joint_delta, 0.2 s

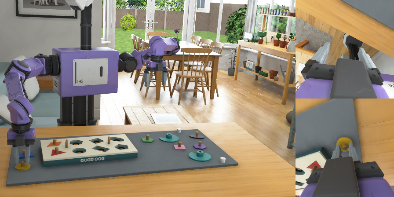R joints 99 38 53 40 -34 -91 41, 637 -456 43, 0 0 -100, -31 -95 0, 26. L joints 168 72 36 131 -23 -117 89, 350 280 229, 0 0 -100, 0 -100 0, 94. Torso joints 804. Base. Camera 1970 -671 658, -84 47 -26, 48 88 5

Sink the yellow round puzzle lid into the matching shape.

R488497498495498514492500 B500500500
